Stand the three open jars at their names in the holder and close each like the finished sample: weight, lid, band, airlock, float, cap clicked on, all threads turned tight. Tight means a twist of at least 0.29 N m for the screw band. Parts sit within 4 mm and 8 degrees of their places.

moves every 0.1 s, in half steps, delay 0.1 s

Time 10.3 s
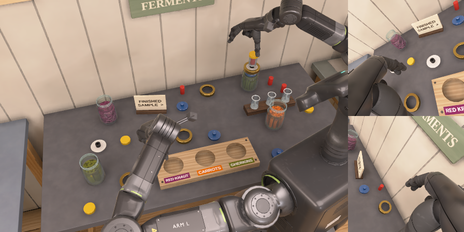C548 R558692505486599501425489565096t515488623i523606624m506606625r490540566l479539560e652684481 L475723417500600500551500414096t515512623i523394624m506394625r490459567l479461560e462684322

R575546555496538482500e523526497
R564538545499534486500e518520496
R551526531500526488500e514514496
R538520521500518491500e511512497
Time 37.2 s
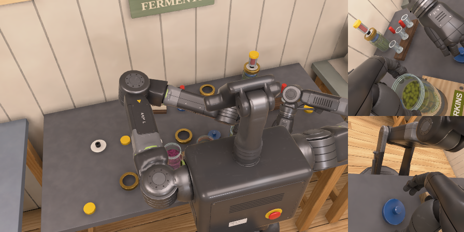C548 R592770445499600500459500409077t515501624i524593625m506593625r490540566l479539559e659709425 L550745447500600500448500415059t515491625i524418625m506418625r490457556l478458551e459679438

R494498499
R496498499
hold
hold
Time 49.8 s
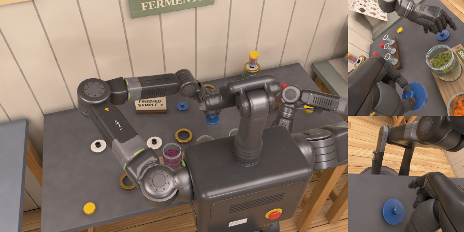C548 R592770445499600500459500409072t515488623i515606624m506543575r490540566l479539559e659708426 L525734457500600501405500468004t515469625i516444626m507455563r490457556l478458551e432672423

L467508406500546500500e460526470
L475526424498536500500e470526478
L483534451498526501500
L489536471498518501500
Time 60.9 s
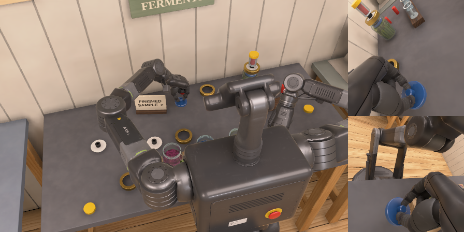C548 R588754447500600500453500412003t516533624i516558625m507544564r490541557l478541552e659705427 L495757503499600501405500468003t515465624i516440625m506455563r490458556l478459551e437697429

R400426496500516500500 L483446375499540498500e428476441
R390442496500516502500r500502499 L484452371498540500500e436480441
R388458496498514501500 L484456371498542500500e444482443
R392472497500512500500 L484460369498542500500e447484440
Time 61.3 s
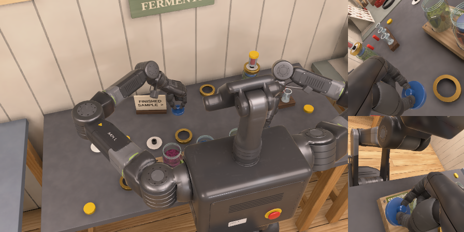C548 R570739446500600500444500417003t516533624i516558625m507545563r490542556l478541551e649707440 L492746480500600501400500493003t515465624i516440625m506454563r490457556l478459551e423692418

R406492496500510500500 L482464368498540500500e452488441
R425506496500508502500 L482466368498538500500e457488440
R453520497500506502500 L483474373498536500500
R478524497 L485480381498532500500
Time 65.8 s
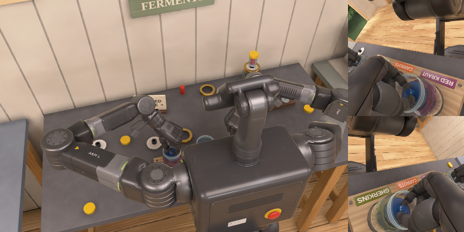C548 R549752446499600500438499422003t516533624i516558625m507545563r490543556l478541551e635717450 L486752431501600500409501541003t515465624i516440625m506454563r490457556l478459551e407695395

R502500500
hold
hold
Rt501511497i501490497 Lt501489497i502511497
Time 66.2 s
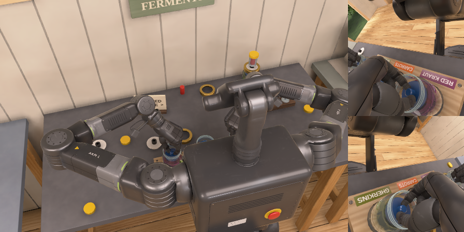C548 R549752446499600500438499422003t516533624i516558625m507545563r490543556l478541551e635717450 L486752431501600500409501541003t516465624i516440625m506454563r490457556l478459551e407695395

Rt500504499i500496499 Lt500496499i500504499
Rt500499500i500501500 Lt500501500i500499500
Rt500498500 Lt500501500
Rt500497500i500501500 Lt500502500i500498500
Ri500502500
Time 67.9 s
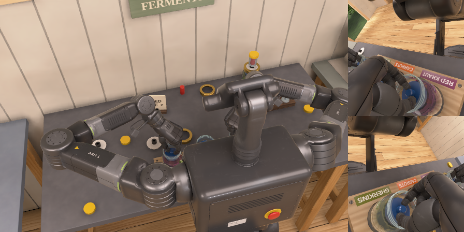C548 R549751446500600500438500422008t516530624i516562625m507545563r490543556l478541551e635716450 L486751431501600500409500541008t516469624i515438625m506454563r490457556l478459551e407695395

R544442498500498500500t500493501i500503500m500500502r500499501l500499501 L494424509500496500500t500503500i500497500m500500503r500502503l500501501
R582464499500494500500t499496500i500504499m500500504r500499502l501498503 L479440536500492500500t499505500i500496500m500502507r500502506l501502505
R613492502500492500500t499500500i500503499m500499504r500498506l501498505 L460472562500488500500m500501504r500501505l500501504
R629516504500490500500m500499507r500499504 L452518579500484500500m500501506r500500503l500500505
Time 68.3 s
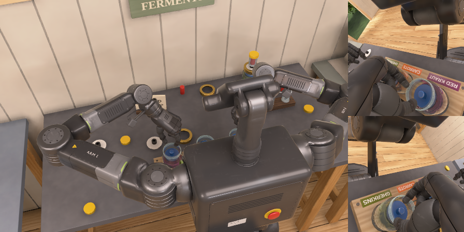C548 R557741446499600500439500421020t516522625i515568626m507545565r490542557l478540552e641710447 L484739434501600501408501538015t516473624i515432625m506455566r490459558l478460552e406690394

R631528503500488500500m499499507r500499507 L449554582500484502500m500500505r500500502l500501504e506518516
R627534502499488498500m500500502r500499505l500500502e571464412 L451578577500484502500m500500505r500500502l501501504e511524523
R627536504499488498500m500500502 L452584573500484502500r500500502
R627538504500488498500m500500502r500500502l500500502 L457584566500484500500r500500502
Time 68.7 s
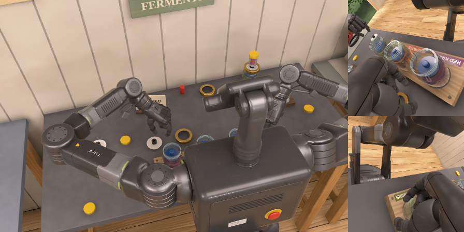C548 R579745447499600501444500417019t515523625i515570625m506543572r490541563l479539556e657705430 L476744447501600500404501530018t515476624i515430626m506457572r490459562l478461558e408693398

R625540503500488498500 L464582557502486500500m500500501r500500502
R625542501500488498500l500500502 L471574544502488500500r500500502
R625546503500488498500 L480564532502490500500
R617548501500490498500 L488550518e508516510
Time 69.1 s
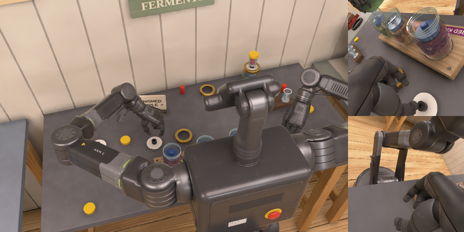C548 R606754448499600500451500413018t515523625i515570625m506543574r490540566l478539558e666697416 L467762461501600500402501519018t515476624i515430626m506456574r490459565l479461559e411700402

R602548502500490498500 L494536509501496502500
R584548502500492498500l501500500 L495518503
R565546501500494498500 L498506500
R541540500500496498500
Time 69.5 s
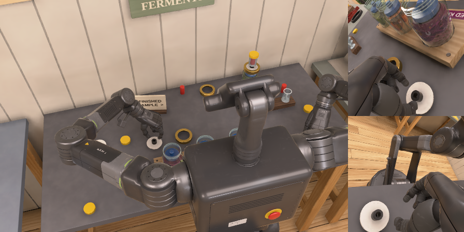C548 R627764449499600500457500410018t515523625i515570625m506543574r490540566l478539559e668693409 L466770463500600500401500516018t515476624i515430626m506457574r490459566l479461559e412702403

R523532499
R506518499
R500506500
hold
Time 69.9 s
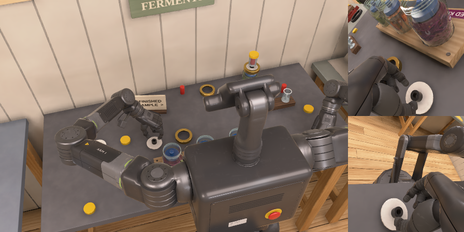C548 R633770449500600500458500409018t515523625i515570625m506543574r490540566l479539559e668694409 L466770463500600500401500515018t515476624i515430626m506457574r490459566l479461559e412703403

hold
hold
hold
R496496499 L498500500
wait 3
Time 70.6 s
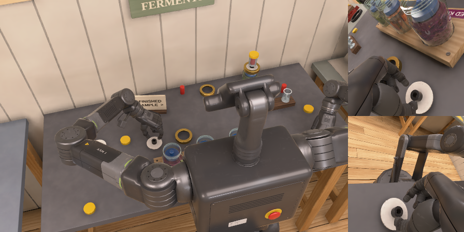C548 R633770449500600500458500409018t515523625i515570625m506543574r490540566l479539559e668694409 L466770463500600500401500515018t515476624i515430626m506457574r490459566l479461559e412703403

R496500501 L496502499500500498500
R495504503 L496506499
R495512503 L496514499
R498520500t500504500i500498500 L499520498t500497500i500503500
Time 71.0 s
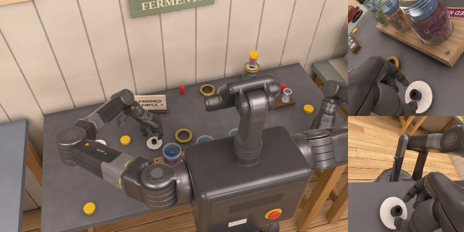C548 R632771450500600500458500409018t515523625i515570625m506543574r490540566l479539559e668694410 L465771463500600500401500516018t515476624i515430626m506457574r490459566l479461559e412703403

R499524498t500506500i500496500 L499524498t500495500i500506500
R499522498i500496500 L500522498t500495500
R498514500t500505500i500496500 L500514500t500496500i500506500
Rt500505500i500495500 Lt500496500i501506500
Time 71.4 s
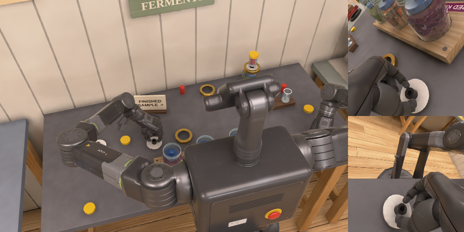C548 R632775449500600500458500409012t515528625i515567625m506543574r490540566l479539559e667696411 L465775463500600500401500515012t515472624i515435626m506456574r490459566l479461559e412705403

L498500500t500496500i501506500
Rt500501500i500499500 Lt500496499i501506498
Rt500506498i501494498r500500499 Lt500490497i501510496m500500497r500500498l500499498
Rt501512496i502489497m500500497r500500497l500500498 Lt501485495i502514494r500500497l501500497
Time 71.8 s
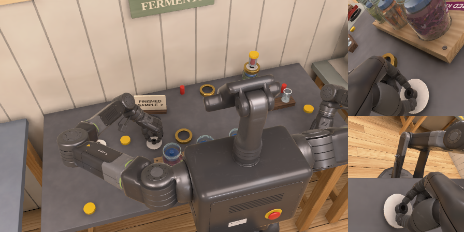C548 R632776450500600500458500409009t515531625i515565626m506543574r490540566l479539559e667696411 L466776463500600500401500516009t515471625i516438626m506456574r490459565l479461559e413706404

Rt501515495i502486496 Li502513496m500500497l501500497
Rm500500497r500500497l501500497 Lt502485496i502514496m500500497r500500497l501499498
Rt501511497i502488497m500500497r500500497 Lm500500497r500500497l501500498
R498486500t500505499i500494499m500500497l501501498 L499488498m500500497l500500498
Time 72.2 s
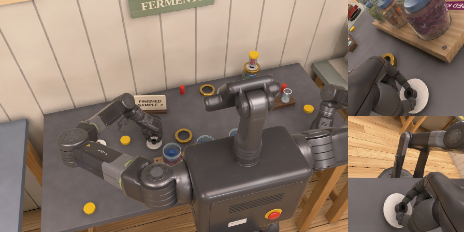C548 R632776450500600500458500409006t515533624i515564625m506543571r490540563l479539557e667696411 L466776463500600500401500516008t515470624i515438625m506456570r490459562l479460556e413706404

R496466499m500500497r500500497l500500498 L499468498m500500497r500500497l500500498
R486444499500502500500i500494498m500500497l500500498 L500440498500502500500
R472428497500506500500m500500497r500501498l500501498 L501420496500504500500m500500497r500499497l500499498e493462496
R448420496500510500500 L502400492500506500500e490452491
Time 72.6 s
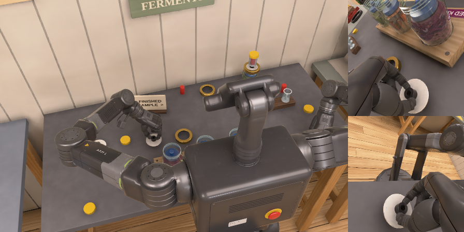C548 R631769450500600500458500409007t515532625i515564625m507543567r490540560l479540554e668695410 L466769463500600500401500516008t515470624i515438626m507456567r490460559l479460554e412704403

R420416497500512500500 L506384485500506500500m500500497l500499498e490448491
R398422496498514501500t501507498i501493498m500501500r499501499 L514378475498506500500e490450489
R384430495498516501500t501509497i501492498m500501499r499501498l500501499 L524376461498508500500m500499498r500499499l500499499e488450481
R380440496500516502500t501510497i501491498m500501498 L535394441500508500500
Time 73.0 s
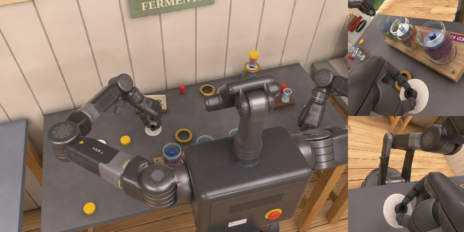C548 R615754449500600500450500413007t515532624i515564625m507544565r490541559l479541553e668694411 L468747460500600500402500520008t515470624i515438626m507456564r490459557l478459551e410694401

R376448495500516500500t501511497i502489497r500501498l500501498 L548420419500508500500
R376454495500518502500t501512496i502487496 L557454407500508500500
R372458494498518501500t501511497i502489497e459534575 L561480401498508500500e484490472
R371460496500518502500t501512496i502488496r500501499e449530582 L555506410498506500500e490496475
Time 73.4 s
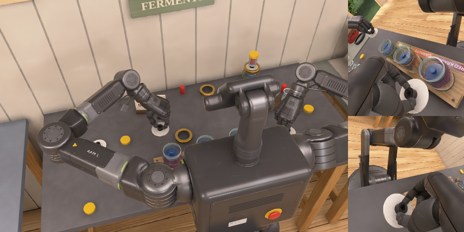C548 R591744448500600500441500419007t515533624i515564625m507545563r490542557l478542551e663700421 L478733444500600501403499526008t515470624i515438626m507455563r490458556l478458551e407688395

R371464496500516500500t501513496i502486496e440528586 L542524428498504500500
R374470494500516500500e432528585 L530532452
R380476496500514502500e425522581 L517534473
R394486497500512502500 L507526487
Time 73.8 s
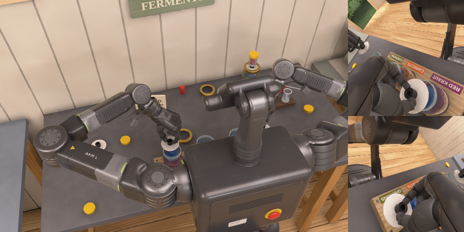C548 R570738447500600500434500425007t515533624i515564625m507545563r490543556l478542551e651706438 L485737432499600500404499528008t515470624i515438626m507455563r490458556l478458551e405688392

R410496497500510502500 L501514494500502498500
R433510496500508502500
R458518496500506502500
R480518497
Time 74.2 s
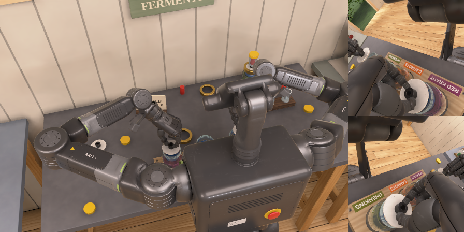C548 R551738446500600499428499430006t515533624i515564625m507545563r490543556l478542551e639709449 L486741431500600500404500529008t515470624i515438626m507455563r490458556l478458551e405690391

R494510499t501509497i502491497m500501499
Rt500505499i501494499
Rm500500501r500500501l500499501
Rr500499501 Lt503486496r499499499
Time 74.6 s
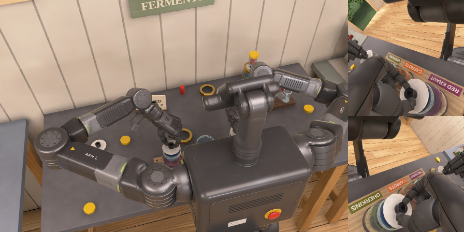C548 R549740446499600499428499431008t515532624i516564625m507545563r490543556l478542551e637711450 L486740431500600500404500529008t515470624i515438626m507455563r490458556l478458551e405690391

Rm500499502
hold
L502498499
R502500499
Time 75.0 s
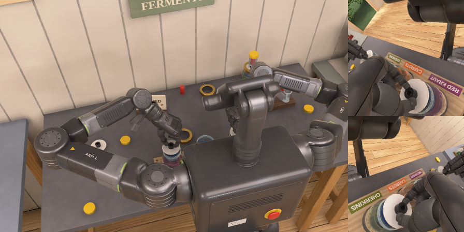C548 R549740446499600499428499431008t515532624i515564626m507544564r490542557l478541552e637711450 L486740431500600500404500529008t516470624i515438626m507455563r490457556l478458551e405690391

hold
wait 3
R500500500 L502500500
R500504502498500500500 L502504500498500500500
R500508502 L502508500
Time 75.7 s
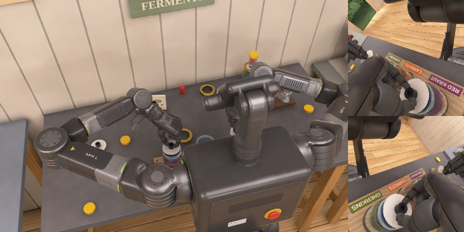C548 R549740446499600499428499431008t515532624i515564626m507544564r490542557l478541552e637711450 L486741431500600500404500529008t516470624i515438626m507455563r490457556l478458551e405690392

R500510500 L500510500
R500510498 L500510498
R500510498 L500508498
R500510498 L500508498
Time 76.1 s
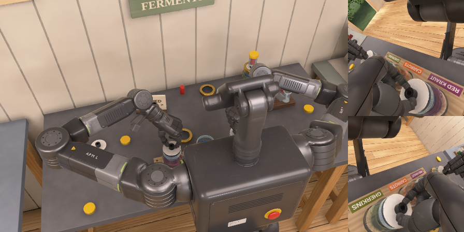C548 R549742447499600498428498431008t515532624i515564626m507544564r490542557l478541552e637712450 L486743431501600499404501529008t516470624i515438626m507455563r490457556l478458551e405691392

R500508498 L500508498
R500504498 L500506498
hold
hold
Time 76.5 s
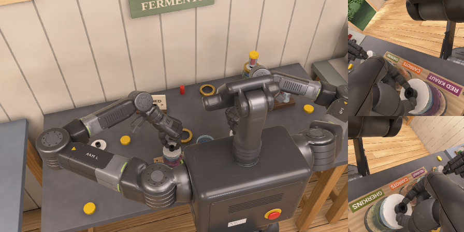C548 R549744447499600498428498431008t515532624i515564626m507544564r490542557l478541552e637713449 L486744431500600499404501529008t516470624i515438626m507455563r490457556l478458551e405691392

Rt501505499i500495499r500500501l501500501 Lt501489497i502510497
Rt500502500i500498500r500500501l500500501 Lt500496499i500504499
Rt500499500i500501500r500500499l500500499 Lt500501500i500499500
Rt500499500i500501500r500500499l500500499 Lt500501500i500499500
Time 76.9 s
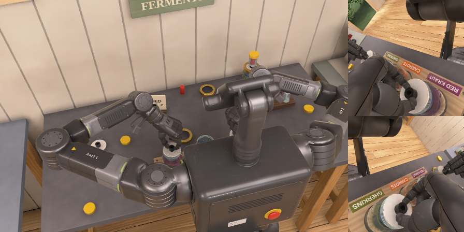C548 R549744447499600498428498431008t515531625i515565626m507544564r490542558l478541553e637713449 L486744431501600499404501529009t516470624i515438626m507455563r490457556l478458551e405691392

Rt500498500i500502500 Lt500502500i500498500
R500500500t500497500i500502500 Lt501502500i500498500
Rt500495500i500504500m500500501r500500502l500500501 Lt500505500i499494500m500500502r500501501l500501501
Rm500501503r500500503l501498503 Lt500503500i500495500m500499504r500501502l500500503
Ri500501500m500500504r500499503l501498505 Lm500500505r500502506l500501504
Rm499500506r500497504l500500504 Lt499500500m500502508r500501504l501503504
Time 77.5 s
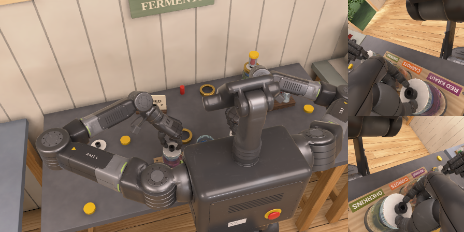C548 R549745447499600498428498431016t515526625i515569626m507544566r490542559l478541553e637713449 L486744431501600499404501529017t516475625i515432626m507455565r490458557l478459552e405691392

Rm500500503r500498504l500500502 Lm500502506r501502504l501502505
Rm500500502l500500502 Li500501500m500500502r501502503
Rm500500502r500500502 Lm500500502r500501503
Rr500500502l501500502 Ll501500502
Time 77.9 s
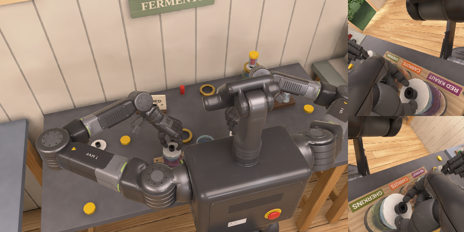C548 R549745447499600498428498431017t515525625i515569626m507544570r490539563l478540557e637713449 L486744431501600499404501529017t515476625i515431626m507456572r490461562l478461558e405691392

R500494498m500500502 Lm499500502r500500502
R500476498m500500502l501500501 Lm499500502r500499502
R493460502500502500500r500501501l500500501 L500494500
R468464515500508500500 L498476500m500500501
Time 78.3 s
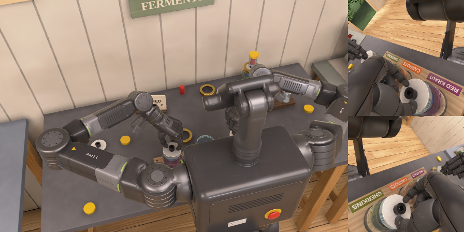C548 R549742447499600498428498431016t515525625i515569626m506544573r490539565l479539559e637712450 L486744431501600499404501529017t515476625i515431626m506457574r490460565l479461560e405691392

R440482529500514500500m500500501 L491460502500498500500t500501500i500499500
R412512541500520500500e431504541 L464458512500494500500
R397536545500526500500 L434468525500492500500
R392552548502530499500 L403486536500490500500
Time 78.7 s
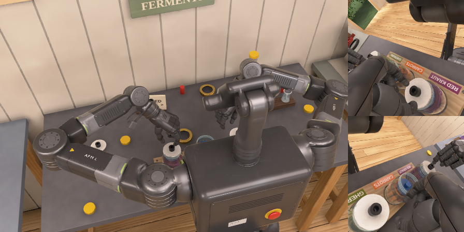C548 R536741453499600498421498439016t515525625i515569626m507544574r490540566l479539559e628712456 L482738433500600499404501527018t515476625i516430626m506457574r490460566l479461560e405690390

R392560548502532499500 L383502542500488500500e483502451
R394564548502532500500 L374516546500484500500e486504455
R399568546504532501500 L376522546501482502500e492506471
R407570544504530501500 L378528547501482502500e494510480
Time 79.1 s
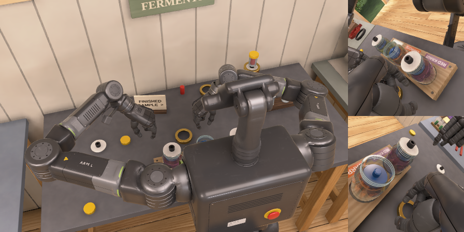C548 R515752462500600498410499456016t515525625i515569626m507544574r490540566l479539559e612716461 L460739441501600500402501518018t515476625i516430626m506457574r490460566l479461560e402690382

R417570538504528501500 L378530547501482502500e498510491
R435566530502522500500 L380534545500484502500e501510504
R454558522503516503500 L382536546500484502500
R474550514501512502500 L384546544500484502500
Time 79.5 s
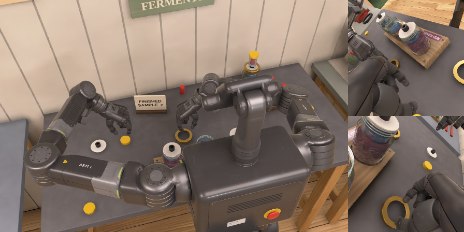C548 R500765469501600499404500472016t515525625i515569626m507544574r490540566l479539559e598722462 L435745450501600500400501506018t515477625i516430626m506457574r490460566l479461560e401692379

R486538507501508502500 L389552543501482502500
R496520501502504500500 L400560540501484502500
R500508498 L413566535501486502500
L439568524501490502500
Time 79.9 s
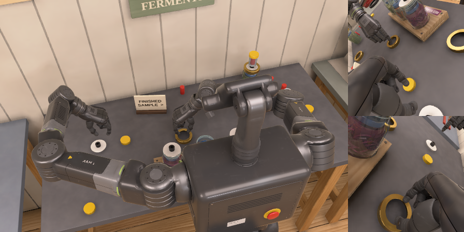C548 R497772471500600500403500476016t515525625i515569626m507544574r490540566l479539559e595726461 L414756458501600500400501495018t515477625i516430626m506457574r490460566l479461560e403696386

L459566517501492502500e517524539
L479554509
L490538506501496502500
L500520502
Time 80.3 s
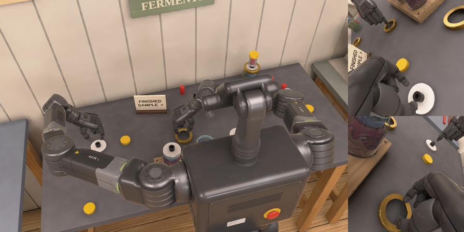C548 R497772471500600500403500476016t515525625i515569626m507544574r490540566l479539559e595725461 L406767461501600500400501490018t515477625i516430626m506457574r490460566l479461560e406701393

hold
hold
L502498499500500502500
hold
hold
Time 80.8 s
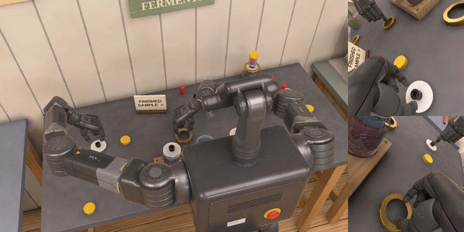C548 R497772471500600500403500476016t515525625i515569626m507544574r490540566l479539559e595726461 L405770461500600501401500489018t515477625i516430626m506457574r490460566l479461560e407702394

Rt500499500i500502500m500500501
Rt500491501i501511501m499501510
Rt500478502i501523501m498513534
Rt500469499i504530499m497536547
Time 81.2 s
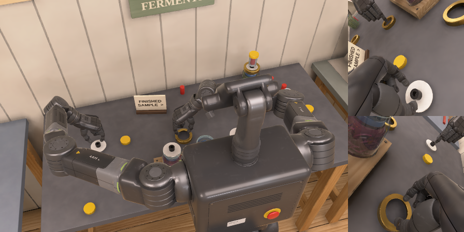C548 R497772471500600500403500476024t515520625i516576627m506544581r490540566l479539559e595726461 L405770461500600500401500489018t515477625i516430626m506457574r490460566l479461560e407702394

Rt500472497i507524498m500557538
Ri507514497m502544517 L502496499
Rm502528502
Rm501512499
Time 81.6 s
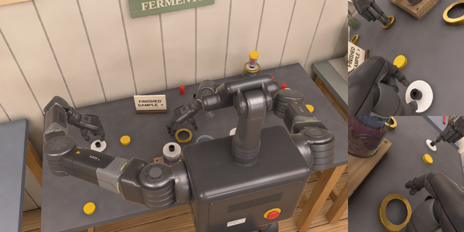C548 R497772471500600500403500476096t515489623i523603625m506597626r490540566l479539559e595726461 L405770461500600500401500489018t515477625i516430626m506457574r490460566l479461560e407702394

hold
hold
R502510499t500504501i500497500m500495500 L505500497
R502520499i500497500 L505504497
